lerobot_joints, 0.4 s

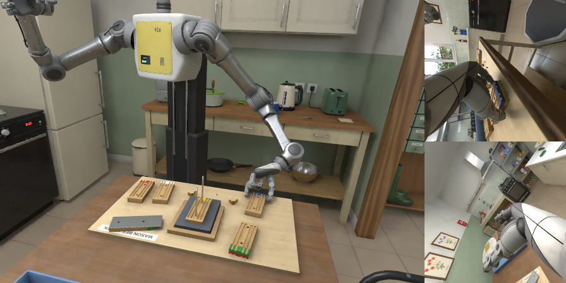R joints 43 44 -1 119 -106 61 -80, 555 -81 1475, 5 100 -3, 98 -6 -18, 104, tips 9 -10 133, 25 112 135, 7 113 135, -11 113 131. L joints -41 27 27 66 -64 71 -3, 142 577 809, 69 18 -70, -25 97 0, 47, tips 11 -7 134, 16 -94 135, 7 -47 80, -11 -43 72. Torso joints 904. Camera 1005 912 1370, -78 -51 -35, -56 83 4
{"right_j1.pos": 42.8, "right_j2.pos": 43.6, "right_j3.pos": -0.9, "right_j4.pos": 119.1, "right_j5.pos": -106.2, "right_j6.pos": 60.9, "right_j7.pos": -79.9, "right_grip.pos": 100, "right_thumb_x.pos": 8.8, "right_thumb_y.pos": -9.9, "right_thumb_z.pos": 133.1, "right_index_x.pos": 24.9, "right_index_y.pos": 112.2, "right_index_z.pos": 134.9, "right_middle_x.pos": 6.5, "right_middle_y.pos": 112.7, "right_middle_z.pos": 135.4, "right_ring_x.pos": -11.4, "right_ring_y.pos": 113.1, "right_ring_z.pos": 131.4, "left_j1.pos": -40.8, "left_j2.pos": 27.0, "left_j3.pos": 26.9, "left_j4.pos": 66.2, "left_j5.pos": -63.5, "left_j6.pos": 71.2, "left_j7.pos": -2.5, "left_grip.pos": 46, "left_thumb_x.pos": 11.4, "left_thumb_y.pos": -7.1, "left_thumb_z.pos": 134.3, "left_index_x.pos": 16.5, "left_index_y.pos": -94.2, "left_index_z.pos": 135.1, "left_middle_x.pos": 6.7, "left_middle_y.pos": -47.2, "left_middle_z.pos": 80.4, "left_ring_x.pos": -10.6, "left_ring_y.pos": -43.5, "left_ring_z.pos": 71.8, "t1.pos": 903.5}

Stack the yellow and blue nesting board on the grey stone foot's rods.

{"right_j1.pos": 42.8, "right_j2.pos": 43.6, "right_j3.pos": -0.8, "right_j4.pos": 119.1, "right_j5.pos": -106.2, "right_j6.pos": 60.9, "right_j7.pos": -80.0, "right_grip.pos": 100, "right_thumb_x.pos": 8.8, "right_thumb_y.pos": -9.9, "right_thumb_z.pos": 133.1, "right_index_x.pos": 24.9, "right_index_y.pos": 112.2, "right_index_z.pos": 134.9, "right_middle_x.pos": 6.5, "right_middle_y.pos": 112.7, "right_middle_z.pos": 135.4, "right_ring_x.pos": -11.4, "right_ring_y.pos": 113.0, "right_ring_z.pos": 131.4, "left_j1.pos": -40.9, "left_j2.pos": 27.0, "left_j3.pos": 26.9, "left_j4.pos": 66.3, "left_j5.pos": -63.6, "left_j6.pos": 71.1, "left_j7.pos": -2.4, "left_grip.pos": 33, "left_thumb_x.pos": 13.1, "left_thumb_y.pos": -16.4, "left_thumb_z.pos": 133.9, "left_index_x.pos": 16.5, "left_index_y.pos": -83.1, "left_index_z.pos": 135.1, "left_middle_x.pos": 6.1, "left_middle_y.pos": -47.2, "left_middle_z.pos": 80.1, "left_ring_x.pos": -10.6, "left_ring_y.pos": -43.5, "left_ring_z.pos": 71.9, "t1.pos": 903.6}
